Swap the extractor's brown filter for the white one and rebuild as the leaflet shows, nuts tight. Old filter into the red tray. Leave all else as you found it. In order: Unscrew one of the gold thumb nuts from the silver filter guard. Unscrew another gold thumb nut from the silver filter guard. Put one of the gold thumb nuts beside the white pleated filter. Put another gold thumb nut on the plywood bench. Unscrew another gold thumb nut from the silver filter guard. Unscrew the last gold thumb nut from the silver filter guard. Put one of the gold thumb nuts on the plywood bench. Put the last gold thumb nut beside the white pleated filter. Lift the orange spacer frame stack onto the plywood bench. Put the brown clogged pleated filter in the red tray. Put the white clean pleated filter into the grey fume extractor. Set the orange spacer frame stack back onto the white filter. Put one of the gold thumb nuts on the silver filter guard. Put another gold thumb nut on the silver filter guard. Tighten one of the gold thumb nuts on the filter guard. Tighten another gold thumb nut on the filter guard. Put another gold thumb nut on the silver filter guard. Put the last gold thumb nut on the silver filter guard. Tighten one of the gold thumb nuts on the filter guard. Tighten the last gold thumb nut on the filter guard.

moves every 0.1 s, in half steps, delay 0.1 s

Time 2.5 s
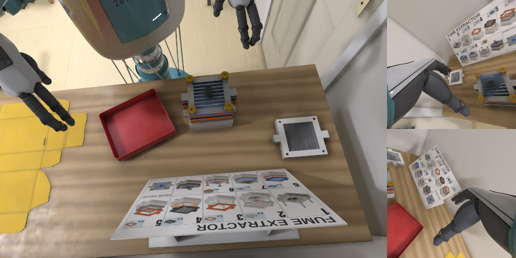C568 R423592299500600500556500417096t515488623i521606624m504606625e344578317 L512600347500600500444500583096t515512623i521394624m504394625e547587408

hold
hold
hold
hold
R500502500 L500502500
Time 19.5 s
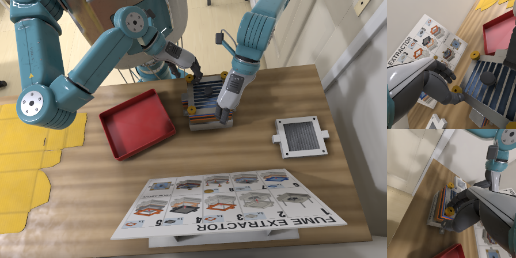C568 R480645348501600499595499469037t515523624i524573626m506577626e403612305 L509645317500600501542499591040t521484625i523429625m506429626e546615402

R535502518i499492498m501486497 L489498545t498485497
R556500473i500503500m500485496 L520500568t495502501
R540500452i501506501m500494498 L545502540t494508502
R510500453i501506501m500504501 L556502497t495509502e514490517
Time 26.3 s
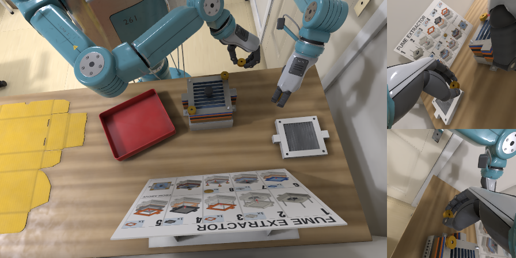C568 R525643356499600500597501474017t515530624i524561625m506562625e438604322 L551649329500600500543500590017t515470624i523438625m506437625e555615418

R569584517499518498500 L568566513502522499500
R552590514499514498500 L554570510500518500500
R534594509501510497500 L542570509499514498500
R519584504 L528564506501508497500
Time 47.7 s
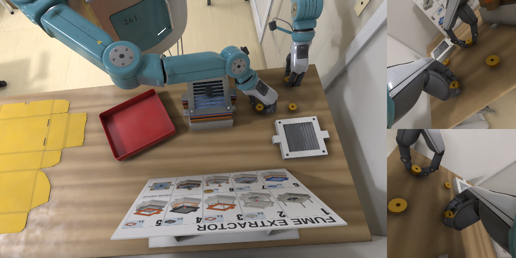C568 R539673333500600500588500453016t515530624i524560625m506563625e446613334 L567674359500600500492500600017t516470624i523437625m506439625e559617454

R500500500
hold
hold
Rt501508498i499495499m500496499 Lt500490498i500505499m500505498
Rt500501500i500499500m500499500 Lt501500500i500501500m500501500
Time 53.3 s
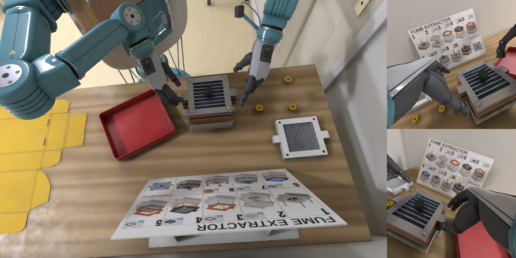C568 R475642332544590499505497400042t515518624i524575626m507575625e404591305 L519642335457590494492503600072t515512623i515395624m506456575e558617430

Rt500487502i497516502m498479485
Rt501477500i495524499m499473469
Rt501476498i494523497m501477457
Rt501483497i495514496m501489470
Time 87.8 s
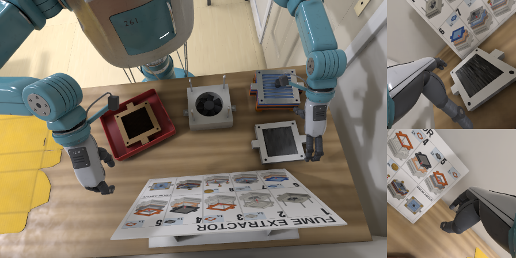C568 R439629269500600500515500401026t515518624i515575625m507544574e364591311 L565665305501600500492500600096t515533610i521374611m504374612e559617400

L435476488501498502500
L449494491
L470508494
L484514498
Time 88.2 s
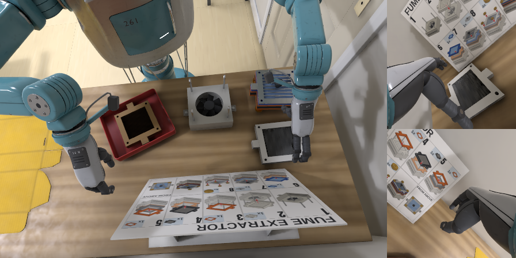C568 R438629269500600500515500401026t515518624i515575625m507544574e364591311 L553659302500600500491500600096t515533610i521374611m504374612e558615398

hold
hold
hold
L499516498
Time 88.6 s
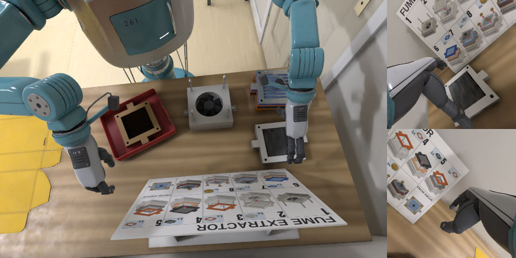C568 R439629269500600500515500401026t515518624i515575625m507544574e364591311 L551660302500600500491500600096t515533610i521374611m504374612e557616398

L497532499498502501500
L497548499e498514504
L500552500
L500546500
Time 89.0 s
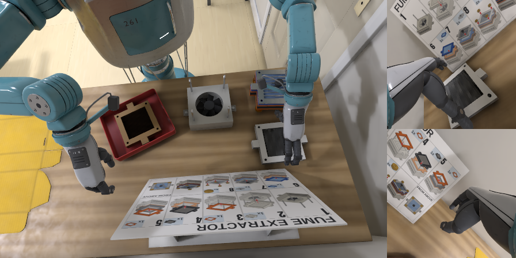C568 R439629269500600500515500401026t515518624i515575625m507544574e364591311 L551666302500600500493500600096t515533610i521374611m504374612e557618398

L498536501
L500526500
L500518500
L500510500
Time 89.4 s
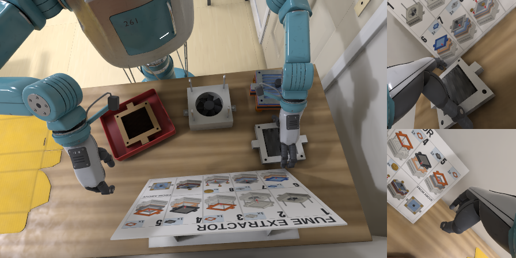C568 R439629269500600500515500401026t515518624i515575625m507544574e364591311 L551674302500600500492500600096t515533610i521374611m504374612e556621398

hold
hold
Lt500498502i500503502m500503502
L500500500t500492506i500509507m500508507
Lt500488508i500512509m500512509
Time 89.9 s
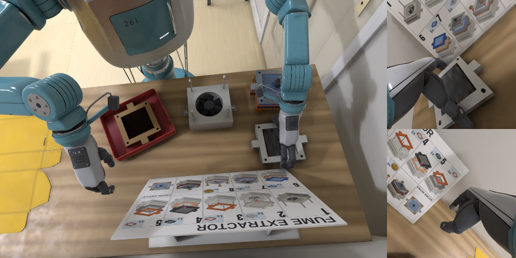C568 R438629269500600500515500401026t515518624i515575625m507544574e364591311 L551675302500600500492500600096t515532610i521375611m504374612e556622398

Li500512508m500512508
Lt501503499i500501500m500510506
Lt501499500i500506502m500501499
Lt500489504i499510503m500502498
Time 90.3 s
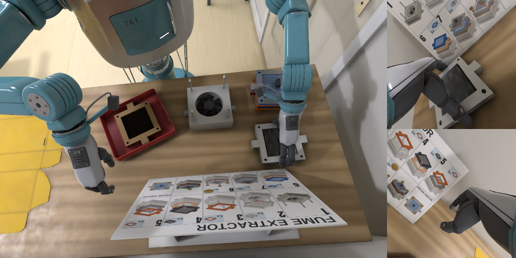C568 R438629269500600500515500401026t515518624i515575625m507544574e364591311 L551675302500600499492501600096t515528615i521383618m504385621e556622398

Lt500480508i499513504m500503498
Li499513504m500505500
Lt500481507i500517507m500509503
hold
Lt499482506
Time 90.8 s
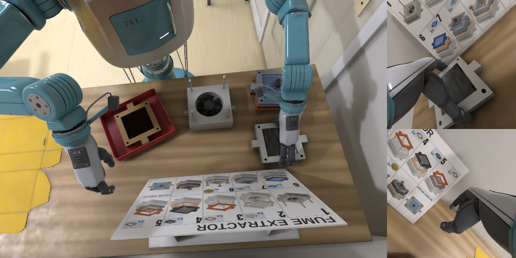C568 R438629269500600500515500401026t515518624i515575625m507544574e364591311 L551675302499600500492500600096t515524616i521384618m504384619e556622398

L500500500
L500486500
L500466500
L496440501
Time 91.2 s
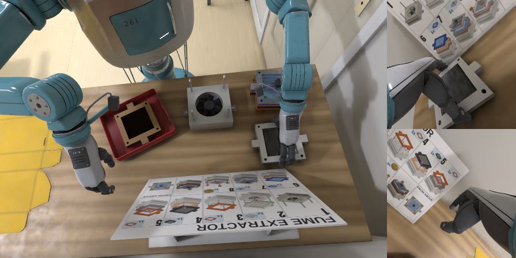C568 R439630269500600500515500401026t515518624i515575625m507544574e364591311 L551673302499600500492500600096t515523617i522383618m504384620e556621398

L487420506
L470408510499502498500
L453404516500504500500
L436410523500506500500e510462501
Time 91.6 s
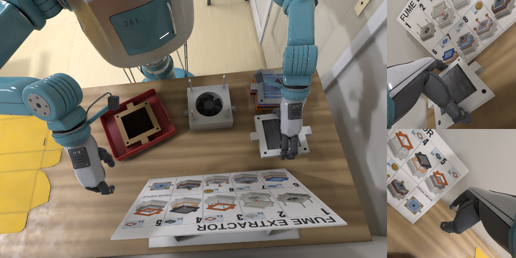C568 R439629269500600500515500401026t515518624i515575625m507544574e364591311 L546657303500600499493501600096t515523617i522383618m504384620e558616399

L422422527502506499500e506464498
L411434529502508499500
L404446532501508502500
L400456534501508502500
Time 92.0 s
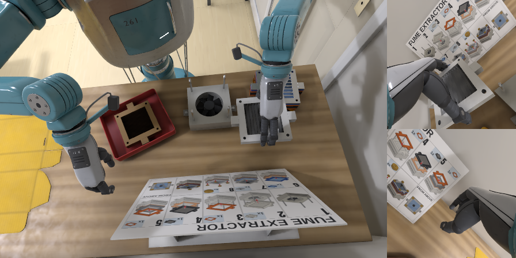C568 R438629269500600500515500401026t515518624i515575625m507544574e364591311 L530641309501600499498501600096t515523617i522383618m504384620e559609398

L397464536501508502500
L394472535500508500500
L391482535500510500500
L394494535501510502500
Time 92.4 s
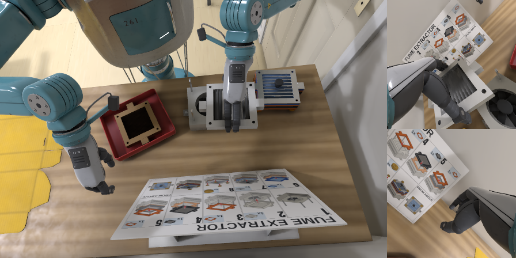C568 R439629269500600500515500401026t515518624i515575625m507544574e364591311 L508634316500600499504501600096t515523617i522383618m504384620e557607394

L400504534501508502500e472496464
L420516528500506500500
L445522519500504500500
L470526510
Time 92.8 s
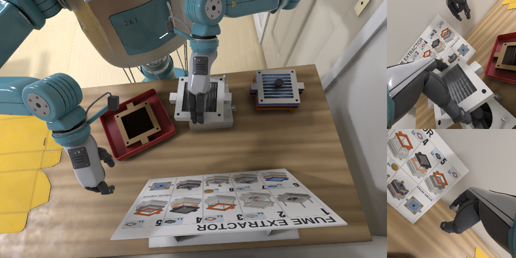C568 R438629269500600500515500401026t515518624i515575625m507544574e364590311 L490636322500600499509501600096t515523617i522383618m504384620e552606387

L486520504501502502500
L494512502t499484505i499519506m501510502
hold
hold
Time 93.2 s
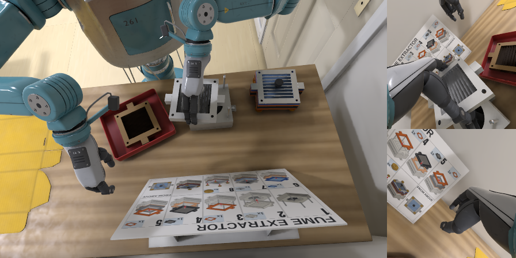C568 R439629269500600500515500401026t515518624i515575625m507544574e364590311 L487640323500600500510500600096t515523617i522383618m504384620e550609385

hold
B499499505
B497495520
B495490537
B494488548
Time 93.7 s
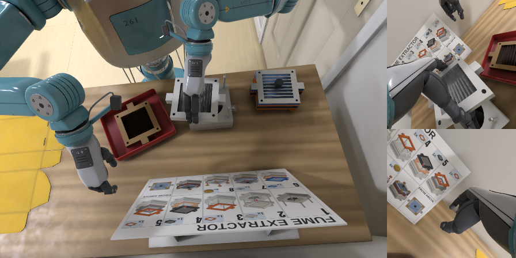C568 R441630269500600500517500401026t515518624i515575625m507544574e366590310 L488640325500600500507500600096t515523617i522383618m505384620e550609388

B494488547
B496491534
B498496515
hold
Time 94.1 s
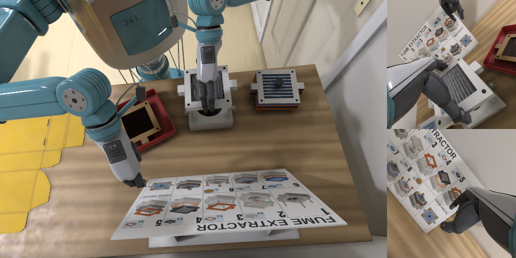C568 R457629272500600500530500404026t515518624i515575625m507544574e377590302 L496639333500600499494501600096t515523617i522383618m505384620e549609404

hold
Lt500485505
hold
hold
L502504499499500503500
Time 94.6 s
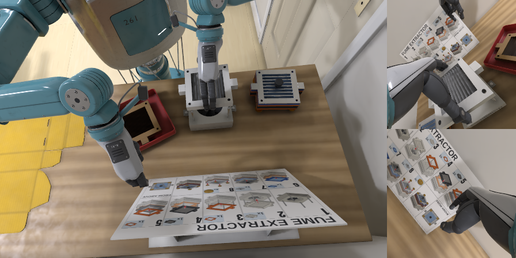C568 R457629272500600500530500405026t515518624i515575625m507544574e377590302 L496640333500600500494500600096t515523617i522383618m505384620e549609405

L504510499499498506500
L504514499499498506500
L502514499
hold
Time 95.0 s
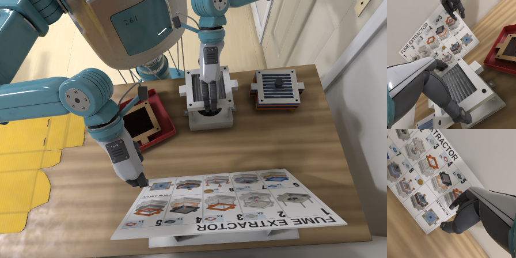C568 R457629272500600500530500405026t515518624i515575625m507544574e377590302 L497641333497600499493501600096t516523617i522383618m505384620e550611406

L500504500
hold
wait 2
L500502500
L500506500
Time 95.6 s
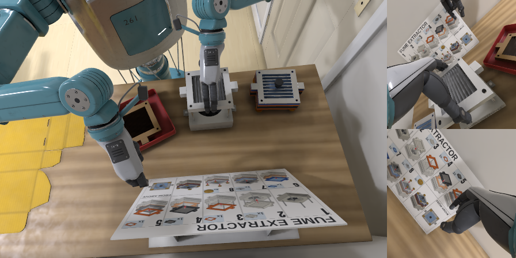C568 R457629272500600500530500405026t515518624i515575625m507544574e377590302 L497643333497600499493501600096t516523617i522383618m505384620e550612406

L498510501
L498510501
L500510500
L500512500
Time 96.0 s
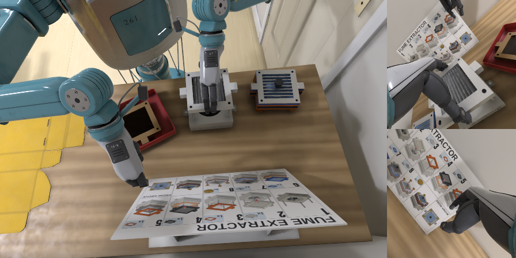C568 R457629272500600500530500405026t515518624i515575625m507544574e377590302 L496644333497600499493501600096t515523617i522383618m505384620e550613407

L500510500
L503506501
hold
L501500502
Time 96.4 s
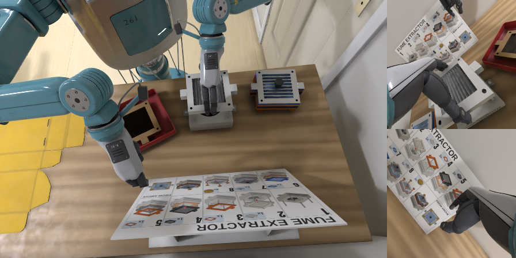C568 R457629272500600500530500405026t515518624i515575625m507544574e377590302 L497646333497600499493501600096t516523617i522383618m505384620e550614407

L498500501t498486505m500510503
L497502502
L496502501
L497502499
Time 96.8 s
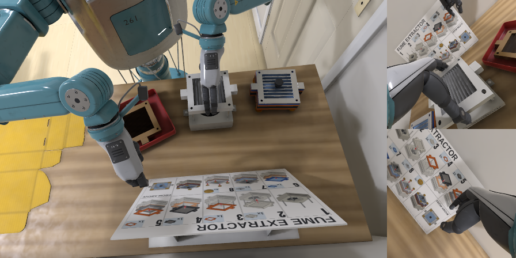C568 R457629272500600500530500405026t515518624i515575625m507544574e377590302 L497647333497600499493501600096t514523617i522384618m504384620e550614407

L499502498
L502502499
L502504499
L502504499
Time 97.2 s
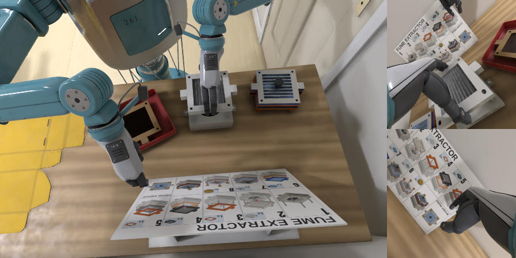C568 R457629272500600500530500405026t515518624i515575625m507544574e377590302 L497647333497600499493501600096t514523617i522384618m504384620e549614407

L501506502
L501508502
L500506500
hold
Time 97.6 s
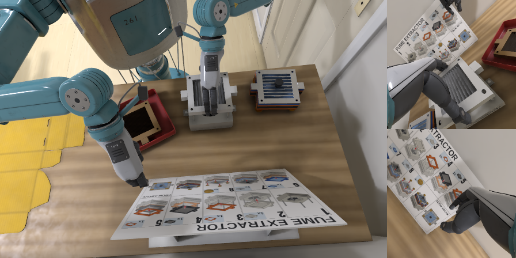C568 R457629272500600500530500405026t515518624i515575625m507544574e377590302 L497648333497600499493501600096t514523617i522384618m504384620e549615407

Lt500485505
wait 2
L500512500
L498524501
L500530500
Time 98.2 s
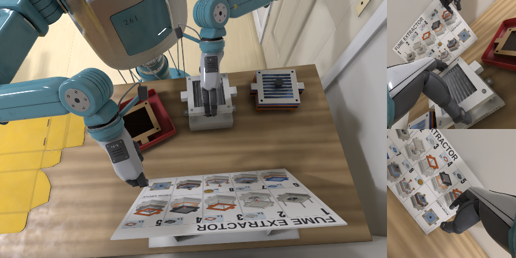C568 R457629272500600500530500405026t515518624i515575625m507544574e377590302 L497650333497600499493501600096t515523617i522384618m504384620e549616408

L500530500
L501532502
L500530500
L500530500
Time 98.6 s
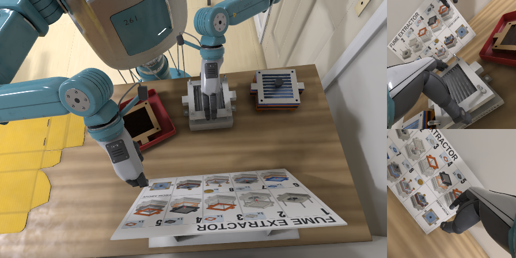C568 R457629272500600500530500405026t515518624i515575625m507544574e377590302 L497657333497600499493501600096t515523617i522384618m504384620e549619409

L500526500
L500522500
L500516500i499519507
hold
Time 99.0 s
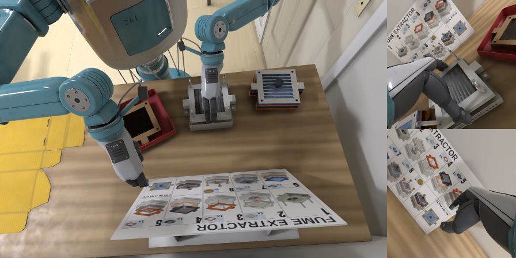C568 R457629272500600500530500405026t515518624i515575625m507544574e377590302 L497662333497600499493501600096t515523617i522384618m504385621e548622410

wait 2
L500502500t499493503i499510504m500505501
Lt499500500i500501500m500500501
Lt499501499i500499499m500499499
Lt500502498i500499499m500499498
Lt498502498i500499499m500499498
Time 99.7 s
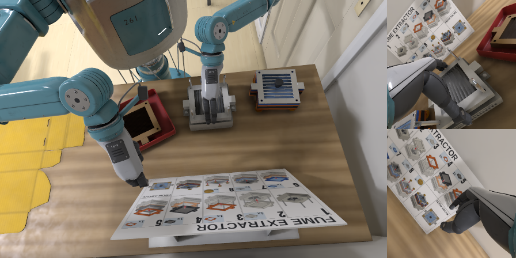C568 R457629272500600500530500405026t515518624i515575625m507544574e377590302 L497662333497600499493501600096t515525616i522381617m504382620e548623410

Lt499503498i500498499m500498498
Lt500508493i500492493m500491493
Lt501508493i499494494m500493494
Lt501503497i499497496
